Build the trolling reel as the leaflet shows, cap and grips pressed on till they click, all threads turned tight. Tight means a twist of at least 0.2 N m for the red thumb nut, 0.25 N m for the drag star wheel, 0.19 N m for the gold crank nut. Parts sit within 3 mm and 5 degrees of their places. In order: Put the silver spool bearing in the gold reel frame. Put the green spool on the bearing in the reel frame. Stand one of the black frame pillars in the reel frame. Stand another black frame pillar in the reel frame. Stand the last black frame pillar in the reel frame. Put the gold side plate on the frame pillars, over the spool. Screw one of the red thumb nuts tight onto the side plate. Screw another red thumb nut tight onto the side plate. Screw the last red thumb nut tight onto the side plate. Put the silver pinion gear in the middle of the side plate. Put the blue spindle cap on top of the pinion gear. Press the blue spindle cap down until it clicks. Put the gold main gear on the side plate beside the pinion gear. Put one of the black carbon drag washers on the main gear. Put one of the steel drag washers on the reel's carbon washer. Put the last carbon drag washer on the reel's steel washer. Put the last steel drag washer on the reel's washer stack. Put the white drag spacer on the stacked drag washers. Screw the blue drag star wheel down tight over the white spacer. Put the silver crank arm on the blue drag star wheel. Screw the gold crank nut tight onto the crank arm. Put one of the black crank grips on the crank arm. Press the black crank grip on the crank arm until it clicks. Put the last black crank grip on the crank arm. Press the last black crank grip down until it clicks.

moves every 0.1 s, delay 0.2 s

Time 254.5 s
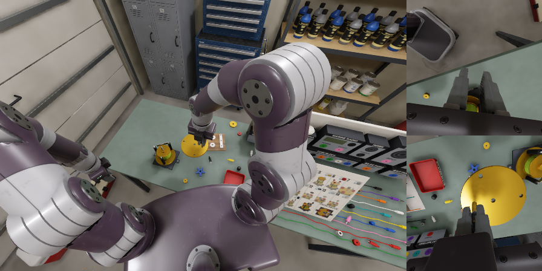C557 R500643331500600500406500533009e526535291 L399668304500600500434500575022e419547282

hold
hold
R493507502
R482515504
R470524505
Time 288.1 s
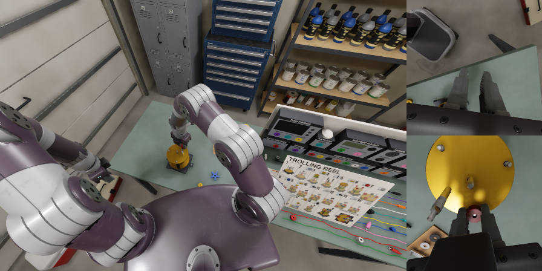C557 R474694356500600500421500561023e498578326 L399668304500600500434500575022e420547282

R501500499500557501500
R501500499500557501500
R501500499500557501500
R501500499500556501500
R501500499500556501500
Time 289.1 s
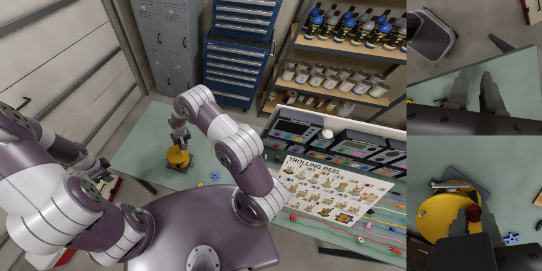C557 R474694356501600500593499536023e498578325 L399668304500600500434500575022e420547282

R501500499500556501500
R501500499500557501500
R501500499500557501500
R501500499500556502500
R501500499500556502500
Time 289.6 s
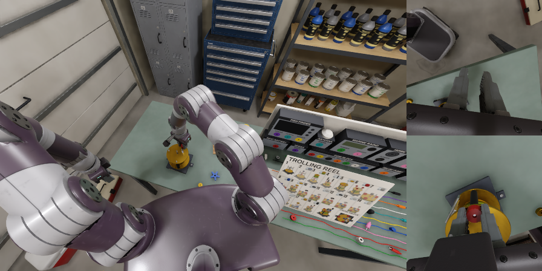C557 R474694356501600500577499436023e498579326 L399668304500600500434500575022e420547282

R501500499500557501500
R501500499500557501500
R501500499500557501500
R501500499500557501500
R501500499500544501500
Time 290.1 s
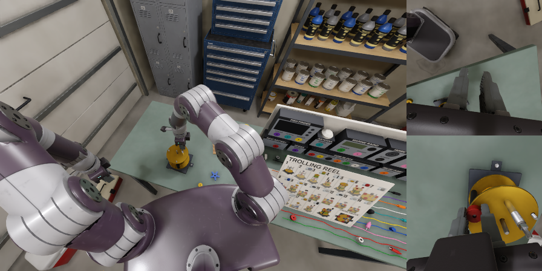C557 R474694356500600500483500401023e498579326 L399668304500600500434500575022e420547282

R501500499500522500500
hold
hold
hold
R501500499500476500510
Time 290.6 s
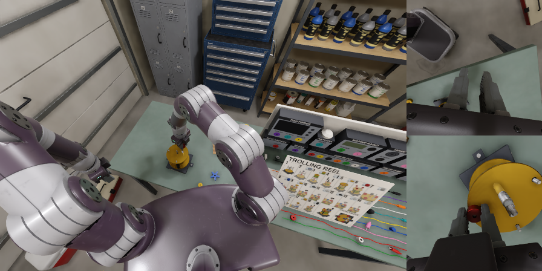C557 R474694356500600500437500423023e498579326 L399668304500600500434500575022e420547282

R501500499500452500509
R501499499500443500500
R501498499500443500500
R501499499500444500500
R501499500501444500500
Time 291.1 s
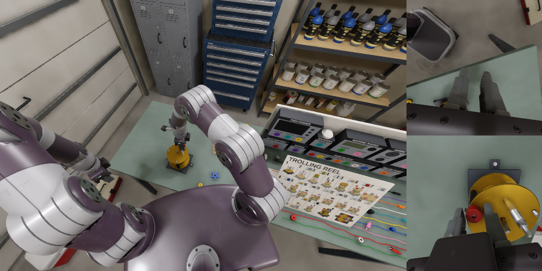C557 R474694356500600499497499400032e498579326 L399668304500600500434500575022e420547282

R501499500501443500500
R501499499500443499500
R502499499500443499500
R501499499500443500500
R501499499500444500500
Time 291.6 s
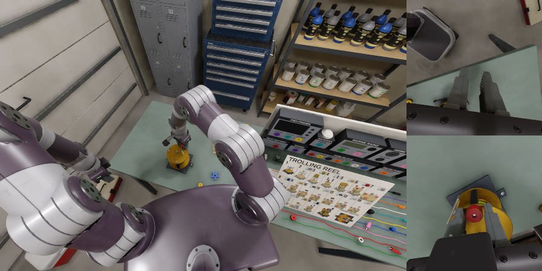C557 R474694356501600500586499449032e498579325 L399668304500600500434500575022e420547282

R501500499501444500500
R501499500501443500500
R502499499500443499500
R502499499500444499500
R501500499500444500500
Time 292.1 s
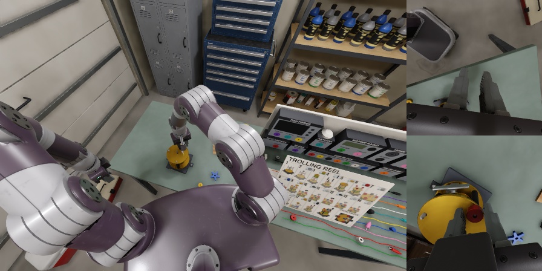C557 R474694356500600500587500550032e498579325 L399668304500600500434500575022e420547282

R501499499500443500500
R501499499501443500500
R501499500501444500500
R501500499501444499500
R501499499500443499500
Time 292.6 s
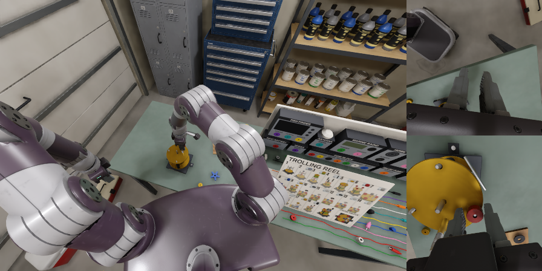C557 R474694356500600500499500600032e498579325 L399668304500600500434500575022e420547282

R501499499500443500500
R502499500500444500500
R502499499501444500500
R501499499501443500500
R501499499501447500500
